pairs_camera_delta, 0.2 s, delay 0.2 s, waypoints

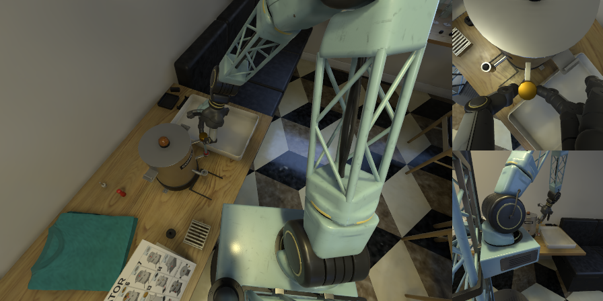R -93 -65 846, -33 57 75, -39 -81 44, 30, tips 0 -28 175, 30 113 166, 0 25 177, -30 112 167. Base. Camera 926, 0 -51 -86

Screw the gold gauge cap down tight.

rotation rx=+0.0 ry=+9.2 rz=+15.6 grip=-14 thumb thumb_x=+0 thumb_y=+26 thumb_z=-11 index index_x=+0 index_y=-13 index_z=+8 middle middle_x=+0 middle_y=-39 middle_z=-19 ring ring_x=+0 ring_y=-11 ring_z=+6 | base forward=+0 left=+0 turn_left=+0.0
